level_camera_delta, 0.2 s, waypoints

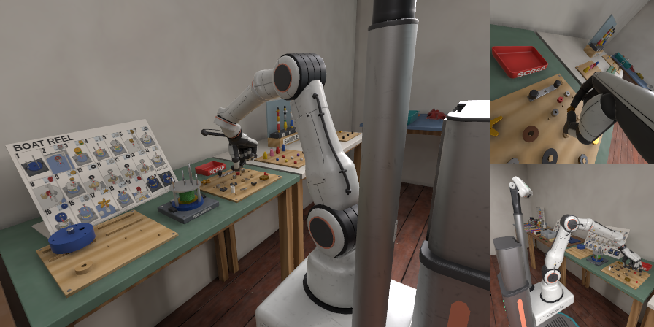R -48 385 1134, 2 100 5, 34 -5 94, 1, tips 25 50 154, 26 81 157, 9 63 90, -15 59 80, -31 59 72. Base. Camera 426, -2 30 95, 100 8 0

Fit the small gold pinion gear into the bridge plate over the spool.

R476466469499471500499t501505498i501495497m500501500r500502499l500500500 B500500500
